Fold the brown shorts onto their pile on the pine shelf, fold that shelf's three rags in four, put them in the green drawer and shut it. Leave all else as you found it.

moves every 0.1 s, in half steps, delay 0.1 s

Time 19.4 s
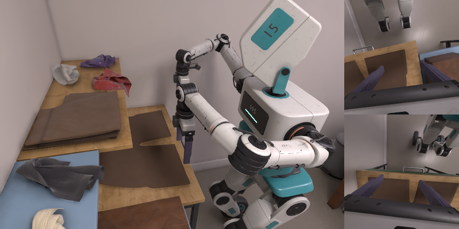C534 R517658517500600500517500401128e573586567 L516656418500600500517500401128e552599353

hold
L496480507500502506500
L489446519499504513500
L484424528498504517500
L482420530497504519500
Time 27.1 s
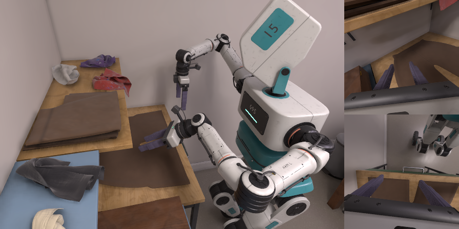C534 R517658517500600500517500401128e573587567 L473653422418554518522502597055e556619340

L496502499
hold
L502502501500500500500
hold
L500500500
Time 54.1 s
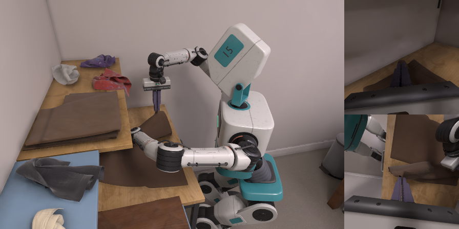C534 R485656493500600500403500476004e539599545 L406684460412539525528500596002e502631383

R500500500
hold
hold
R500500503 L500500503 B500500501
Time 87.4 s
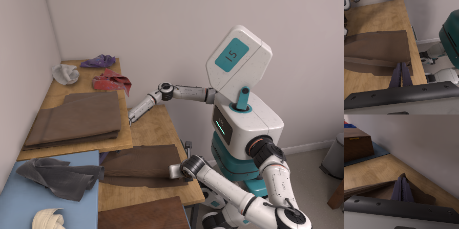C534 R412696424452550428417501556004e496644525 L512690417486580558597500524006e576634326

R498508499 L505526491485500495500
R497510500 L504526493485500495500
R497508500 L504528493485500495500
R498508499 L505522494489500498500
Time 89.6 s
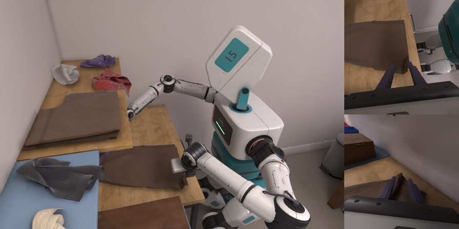C534 R416687433451550428418500557048e499635536 L515684412489589544597500525052e575627328

R526492534 L500464494e505484504
R528492535500498500500 L498464496e505482504
R531494535500498500503 L498462496500500500504
R534494537 L497462497
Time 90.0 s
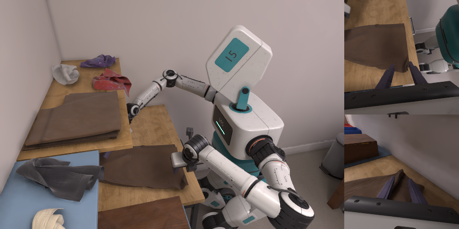C534 R423685441452550428417500555051e502631545 L515676411489589544597500525056e576624329

R535496539501498498500 L495464496
R537496540 L494464495
R540498540500498500504 L493462496501500498504
R544498541 L491462498
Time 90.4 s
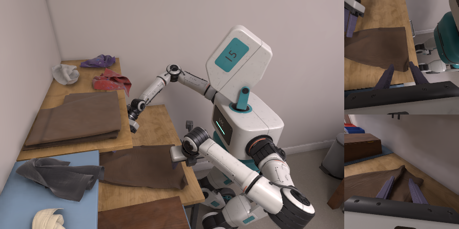C534 R431684450453550427416500555055e508627554 L514667410489589544597500525060e575621330

R542500540500498500500 L491466498
R527500524 L496478499
hold
hold
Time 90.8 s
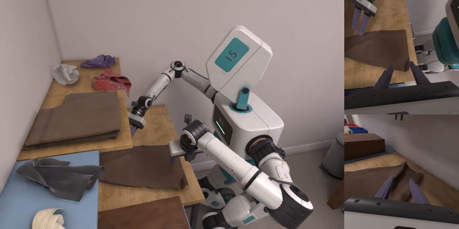C534 R437684455453550427416500554055e512625560 L513662410489589544597499524060e574620331

hold
R511506509505490497503 L486524522502500501503
R521512518510480495506 L472548542504500501505e471496512
R523514525510476495500 L465554546504502501500
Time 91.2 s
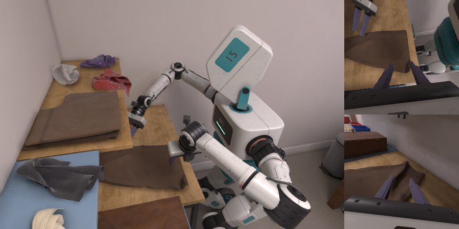C534 R438685457458553426413500550056e512628562 L511666413489588545597500524060e573620331

R524512521511476496503 L464550538506500502507
R523512520511476496500 L462548531
R521512518511476496503 L458544524504500501500
R518512516511476496500 L457540519506500502500
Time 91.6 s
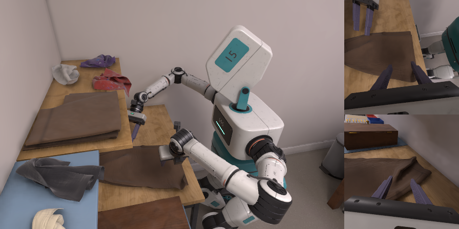C534 R444688462475561424405499531068e513638566 L501678422489587548597499524067e562621336

R518512513511476496500 L457538510506500502503
R516514512511478496500 L456536502506500502500
R512512510511478496500 L454532495506500502500
R512512508513476498500 L451528486506498502500
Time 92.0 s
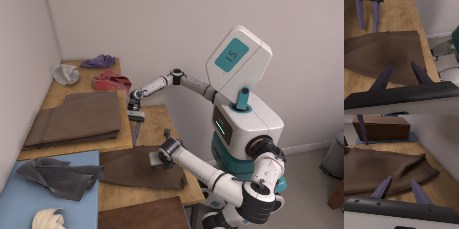C534 R448691465490567427401500513068e511640564 L492686423488584552597499524070e556626337

R511512509511476499503 L446528482506498502500
R508512509511478499500 L443526480506500502500e479520509
R508512509513478501500 L440524477506500502500e477518512
R508510507511476502500 L440522480
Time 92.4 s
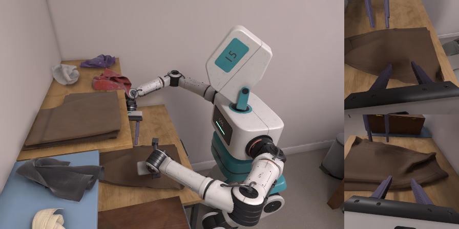C534 R449693467501573431400500498068e508640560 L481691419487582556597499524070e552630339

R508510507511476502500 L441520483502500501500
R505512507513478501500 L439518484502500501500
R503512505513480501500 L444516486
R503514503507486501500 L465516491
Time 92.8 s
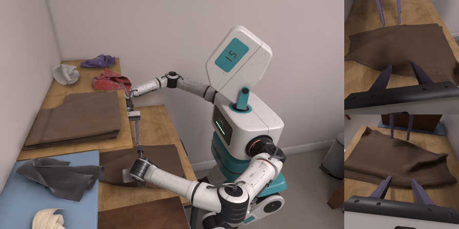C534 R451695468513579441402500478071e503639551 L466696415487581557597499523070e543636345

R502516501 L487514497
R500518500 L498516499
R500520500e500500500 L501518498
R500520500 L500518500
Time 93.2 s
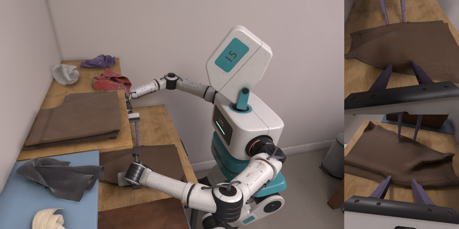C534 R451700468515580442403500476071e503640551 L465700414486581557597500524070e542638345

R500514500500500500497 L500514500
R500510500 L500508500
hold
L500508500
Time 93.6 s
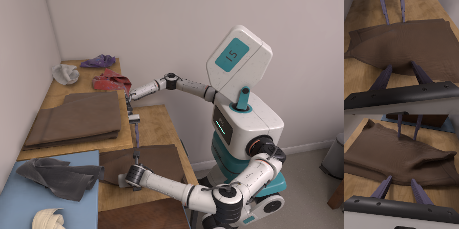C534 R451701468515580441403500476068e503640550 L465701414486581558597500524070e542638345

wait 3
R498506499500500500491 L500508500500500500490
hold
hold
L500508500497500500500
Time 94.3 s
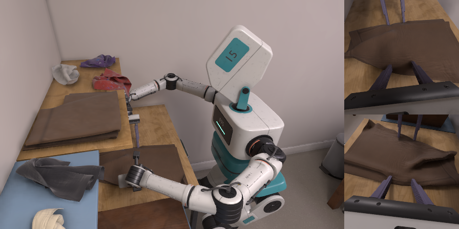C534 R451701468515579441403500476068e503641550 L465701414486580558597499524063e542639345

hold
hold
R499506502502502501490 L500508500500500500490
hold
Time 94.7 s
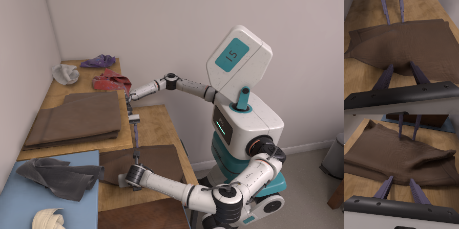C534 R451701468515580441403500476050e503641550 L465701415486581558597500524051e542638345

hold
hold
R497506500500500500490 L498508499497500500490
hold
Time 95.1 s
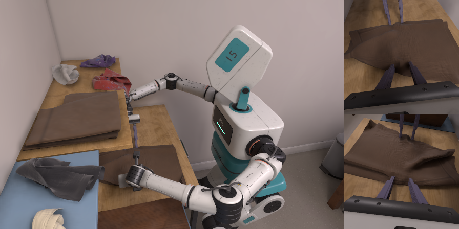C534 R451701468515580441403500476040e503641551 L465701415486581558597500524041e542638345

L501508498500500500497
hold
hold
hold
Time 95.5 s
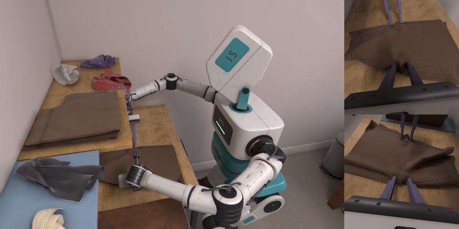C534 R451701468515579441403500476040e503641550 L465701415486580558597500524038e542639345

R500504500502500501490 L498508499497500500490
hold
hold
hold
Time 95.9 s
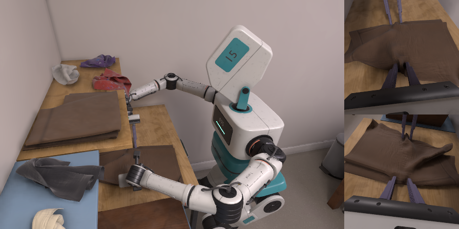C534 R451701468514580442403500476040e503640551 L465701415486581557597500524029e542638345

hold
hold
R497504500500500500490 L500508497498500499490
hold
